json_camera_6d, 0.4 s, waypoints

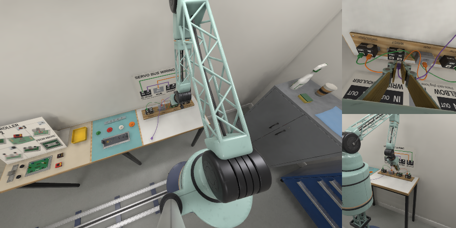R 22 -124 1086, -18 -1 98, -95 28 -17, 15. Base. Head -17 58. Camera 968, 0 -53 -85
{"arm": {"position": [0.022, -0.124, 1.086], "rotation": [0.275, 0.960, 0.061, -0.945, 0.281, -0.166], "gripper": 0.015}, "base": [0.000, 0.000, 0.000], "head": [-0.304, 1.009]}

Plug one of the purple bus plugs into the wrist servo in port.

{"arm": {"position": [0.022, -0.114, 1.100], "rotation": [0.259, 0.964, 0.060, -0.949, 0.265, -0.168], "gripper": 0.000}, "base": [0.000, 0.000, 0.000], "head": [-0.304, 1.010]}
